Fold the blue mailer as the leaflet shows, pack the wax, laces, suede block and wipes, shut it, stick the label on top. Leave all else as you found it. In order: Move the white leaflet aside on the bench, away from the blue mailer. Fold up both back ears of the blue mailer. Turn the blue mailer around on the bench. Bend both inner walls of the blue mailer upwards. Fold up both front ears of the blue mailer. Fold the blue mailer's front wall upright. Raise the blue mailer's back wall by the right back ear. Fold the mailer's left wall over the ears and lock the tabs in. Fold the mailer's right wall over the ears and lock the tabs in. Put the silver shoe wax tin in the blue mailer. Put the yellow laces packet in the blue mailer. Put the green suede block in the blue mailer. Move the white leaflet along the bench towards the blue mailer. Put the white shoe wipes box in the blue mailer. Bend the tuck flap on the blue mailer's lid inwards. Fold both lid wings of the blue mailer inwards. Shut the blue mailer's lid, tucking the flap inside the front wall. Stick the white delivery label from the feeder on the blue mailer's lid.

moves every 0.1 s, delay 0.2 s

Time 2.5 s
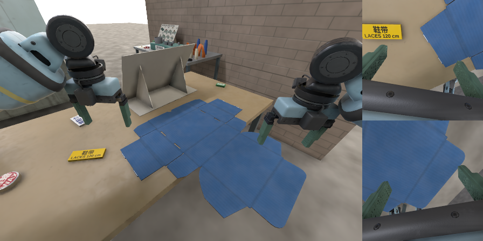C538 R570570316500600500600500490110e619549267 L447563330499600500600501491110e390541289 E505538

hold
R500497500 L500497500
R500489500e500488499 L500489500e500490499
R500480500501500500500e499480498 L500480500e501482498
R500474500e499476498 L500474499501500500500e502477498
R500478500e498480499 L500478499e502480498
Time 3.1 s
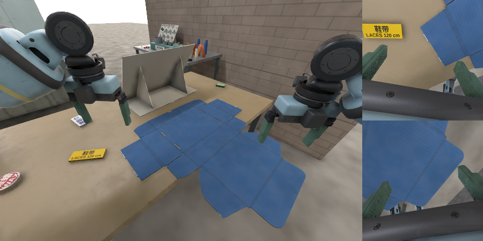C538 R570569317500600500600500490110e619549267 L447562330499600500600501491110e390541289 E505538

R500480500e498480499 L500480500e502480498
R500483500e498481498 L500483501e502481498
R500490500499500500500e499484497 L500490501499500500500e500485498
hold
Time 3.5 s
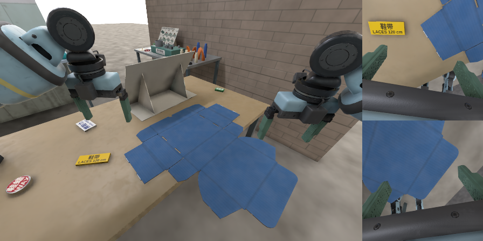C538 R570568319500600500600500490110e619548269 L447561332499600501600501491110e391541291 E505538

hold
R500501500 L500501500
hold
hold
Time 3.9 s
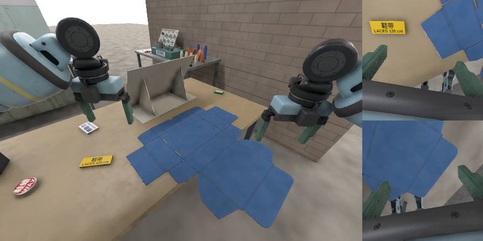C538 R570571320500600499600500490110e618548269 L447564334499600499600501491110e392541291 E505538

R502493503503507501460e503493498
R504486506505515503460e506484495
R506478509508524504460e510473489
R507472512510530505467e511467486
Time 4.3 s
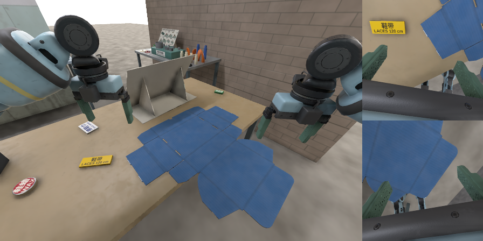C538 R571569321499600502599501483100e619547269 L447563334499600500600501491110e392541291 E505538

R508469514511534506500e509467486 Le500499500
R510469514511535506500e506476489
R511467515512536506500e503484493
R510467514512535506500e501486495
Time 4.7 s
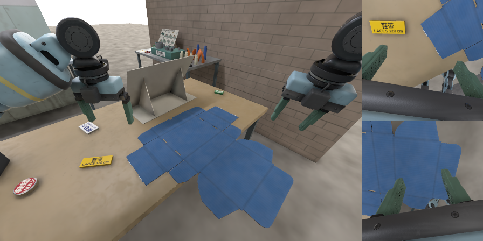C538 R574558326497598517581513443060e623535264 L447564334499600500600501491110e392541291 E505538

R510467514512535506500e499486497
R511468514512536506500
R511468513512536506500
R512468513511535505500
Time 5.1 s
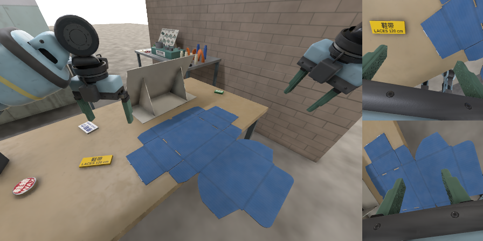C538 R578543332502594535540531414060e623528261 L447563334499600500600501491110e392541291 E505538

R512468512511534505500
R511471511511532505500
R509477508509525504500
R506484506506518503500
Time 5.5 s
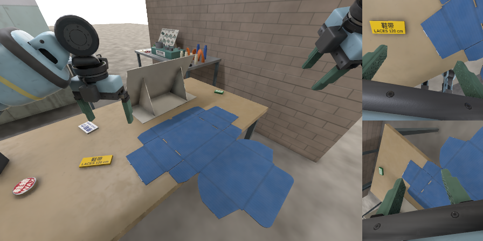C538 R584530338516588546491547412060e620522263 L447563334499600500600501491110e392541291 E505538

R503491503503509501500
R501497501501503500500e499496499
Re501498498
hold
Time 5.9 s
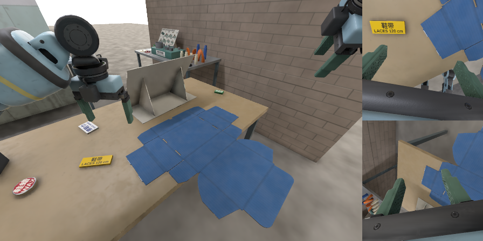C538 R586524340524585547470553420060e617519265 L447563334499600500600501491110e392541291 E505538

hold
B503500506
B509500516
L500501501 B515501528
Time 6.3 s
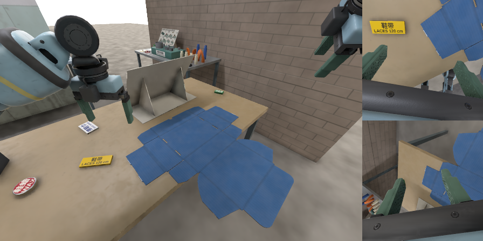C538 R586524340524585548470553421060e617518265 L447564334499600500600501491110e392541292 E505538

B521502538
B526502548
B531502558
B535503566
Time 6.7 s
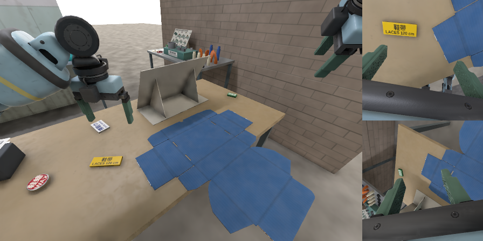C538 R586524340524585548470553421060e618518261 L447564334499600500600501491110e393541292 E505538

B539504571
B541504575
B542504578
B543505580
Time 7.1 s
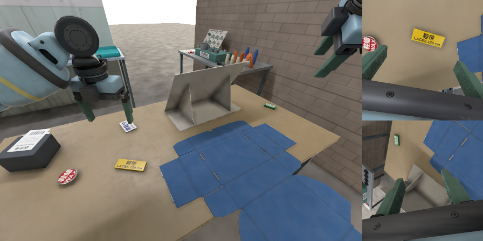C538 R586524340524585548470553421060e618518259 L447564334499600500600501491110e394541292 E505538

B542505579
B541505577
B539504573
B536503567
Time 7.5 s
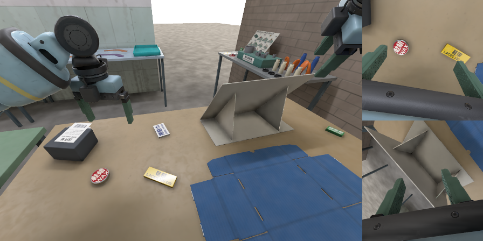C538 R586524340524585547470553420060e618518259 L447564334499600500600501491110e394541292 E505538

B532503560
B527502551
B522502542
B517501532
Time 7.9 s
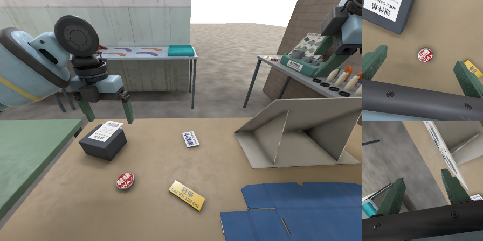C538 R586524340524585547470553420060e618518261 L447564334499600500600501491110e393541292 E505538

B511500520
B505500509
hold
hold
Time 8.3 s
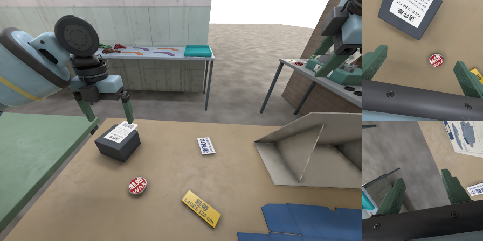C538 R586524340524585547470553420060e617518264 L447564334499600500600501491110e392541291 E505538

hold
hold
hold
hold
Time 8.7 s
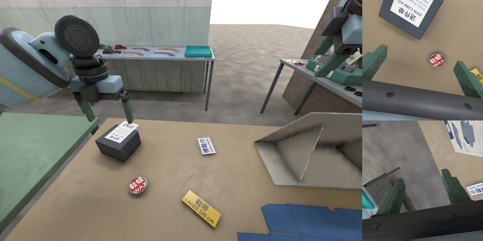C538 R586524340524585548470553421060e617518265 L447564334499600500600501491110e392541291 E505538

hold
R510504493499500498500
R522508486498499495500e516502484
R535513478498499491500e524501473
R542515471497499489500e527506469
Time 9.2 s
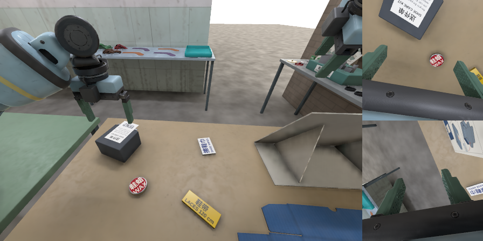C538 R587525339525585547471553420060e618519264 L447564334499600500600501491110e392541291 E505538

R547518468496499488500e529513465
R549519468496499488500
R550519467496499488500
R549519468495499488500
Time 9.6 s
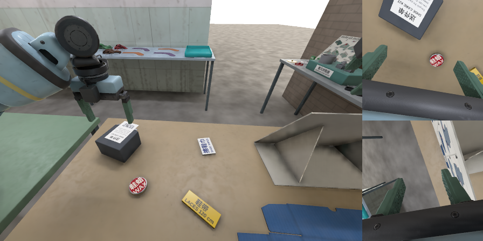C538 R604531327537582544480553418060e629522251 L447564334499600500600501491110e392541291 E505538

R542522476496499489500
R533525486497499492500
R520527499498500495500
R509528509e502506497
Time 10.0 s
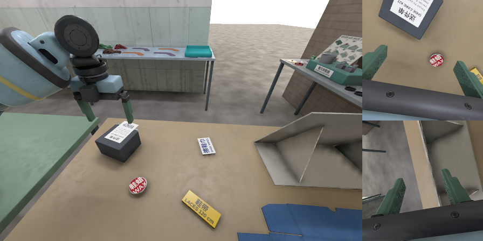C538 R624540315550577541491551415060e638530236 L447564334499600500600501491110e392541292 E505538

R502526514
R501521512500500500460
R500512507500499500460
R500504502500500500460
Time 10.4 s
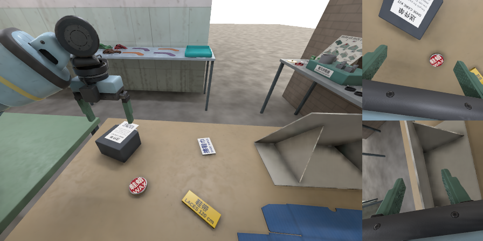C538 R630551317553575539493550414060e640534233 L447564334499600500600501491110e392541291 E505538

R500500500500500500460
hold
hold
R500501500
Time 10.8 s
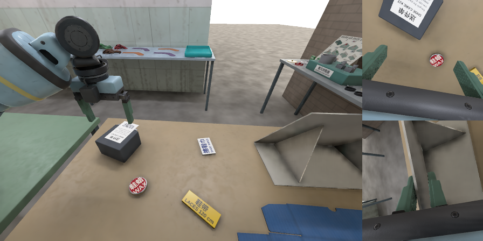C538 R630554319553575539494550414012e640535234 L447564334499600500600501491110e392541291 E505538

hold
hold
R501490500
R504480502
R517479508
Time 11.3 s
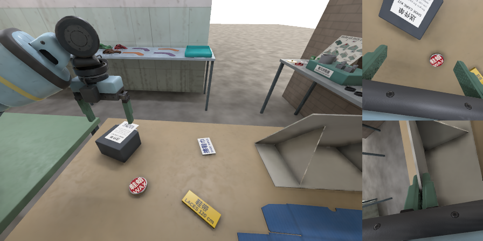C538 R630554319553575540494550414003e640535234 L447564334499600500600501491110e392541291 E505538

R531487514
R544495519501501499500
R551498522501502499500e499500502
R553499522e497496507
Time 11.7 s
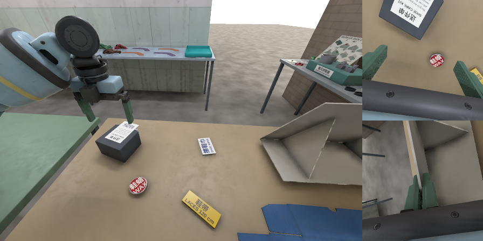C538 R637548322552576539493549413003e639533235 L447564334499600500600501491110e392541291 E505538

R553497522501501499500
R553498523501501499500
R552499523
R547502520501501499500
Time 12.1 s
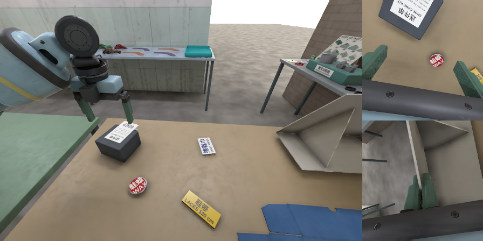C538 R659547331553576538492549413003e638532238 L447564334499600500600501491110e392541291 E505538

R539504517
R523509510
R507514504
R501513500
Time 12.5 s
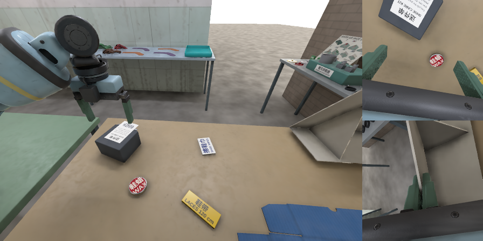C538 R679549340554575538491550414003e633532247 L447564334499600500600501491110e391541291 E505538

R500510500500500500540
R499504500500500500540
R499502501500500500540
R500501500500500500539
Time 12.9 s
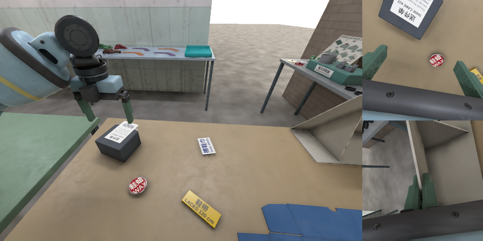C538 R681554341554575538491550414003e634534248 L447564334499600500600501491110e392541291 E505538

hold
hold
hold
hold
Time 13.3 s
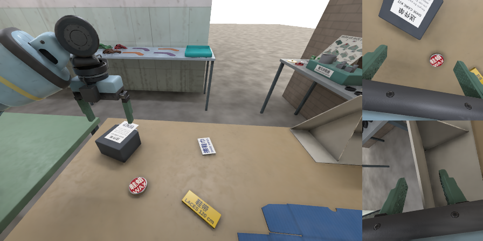C538 R681554341554575538491550414056e634534248 L447564334499600500600501491110e392541291 E505538

R499489494e502493494 L510504493500500500470e500494500
R497476486500500500524 L521508486e500487499
R492465476498496500500 L533512477500501500500e504483501
R483465470495490501500 L541516471e509483504
